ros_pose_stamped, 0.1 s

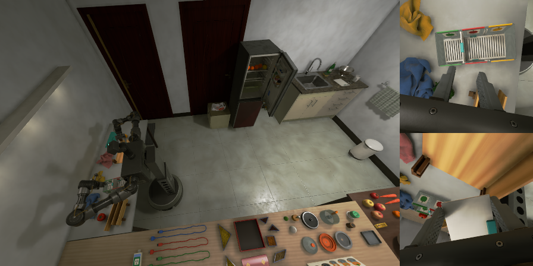R 333 -439 204, 0 60 -80, -80 -49 -36, 76. L 415 102 300, 6 -34 -94, -96 24 -15, 36. Base. Camera -473 749 1702, -11 -60 -79, -98 21 -3
right_pose: {position: {x: 0.3334, y: -0.4387, z: 0.2045}, orientation: {x: -0.850, y: 0.421, z: 0.141, w: 0.282}}
right_gripper: {position: 0.0763}
left_pose: {position: {x: 0.4151, y: 0.1017, z: 0.2995}, orientation: {x: 0.598, y: -0.782, z: 0.156, w: 0.081}}
left_gripper: {position: 0.0360}
base: {forward: 0.0000, left: 0.0000, turn_left: 0.000}

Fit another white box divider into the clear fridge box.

right_pose: {position: {x: 0.3461, y: -0.3975, z: 0.2122}, orientation: {x: -0.815, y: 0.460, z: 0.205, w: 0.287}}
right_gripper: {position: 0.0663}
left_pose: {position: {x: 0.4129, y: 0.0772, z: 0.3078}, orientation: {x: 0.566, y: -0.811, z: 0.138, w: 0.053}}
base: {forward: 0.0001, left: 0.0000, turn_left: 0.000}
